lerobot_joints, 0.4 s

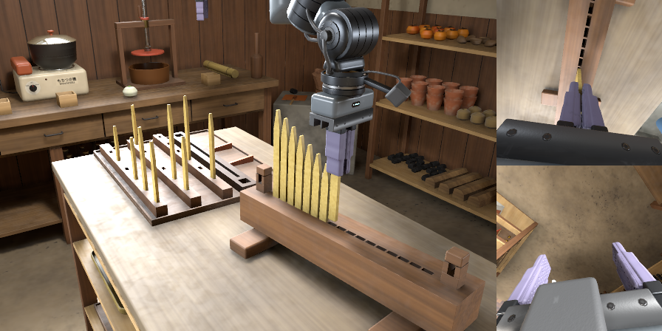R joints -20 121 19 116 -73 24 130, 397 -431 1193, 0 0 -100, 0 -100 0, 94. L joints 41 107 -113 39 -38 58 4, -61 900 1080, 0 0 -100, 71 71 0, 6. Torso joints 691. Base. Camera 20 1610 1376, 9 -92 -39, -100 -9 -1
{"right_j1.pos": -19.5, "right_j2.pos": 120.7, "right_j3.pos": 18.6, "right_j4.pos": 116.0, "right_j5.pos": -73.2, "right_j6.pos": 24.0, "right_j7.pos": 129.8, "right_grip.pos": 100, "left_j1.pos": 41.0, "left_j2.pos": 106.8, "left_j3.pos": -112.9, "left_j4.pos": 39.0, "left_j5.pos": -38.3, "left_j6.pos": 58.3, "left_j7.pos": 4.3, "left_grip.pos": 6, "t1.pos": 691.3, "forward.pos": 0.0, "left.pos": 0.0, "turn_left.pos": 0.0}

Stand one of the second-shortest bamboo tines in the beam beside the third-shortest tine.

{"right_j1.pos": -19.6, "right_j2.pos": 120.7, "right_j3.pos": 18.6, "right_j4.pos": 116.0, "right_j5.pos": -73.2, "right_j6.pos": 24.0, "right_j7.pos": 129.8, "right_grip.pos": 100, "left_j1.pos": 43.8, "left_j2.pos": 105.8, "left_j3.pos": -115.8, "left_j4.pos": 38.7, "left_j5.pos": -37.0, "left_j6.pos": 57.6, "left_j7.pos": 5.4, "left_grip.pos": 0, "t1.pos": 691.4, "forward.pos": 0.0, "left.pos": -0.1, "turn_left.pos": 0.0}
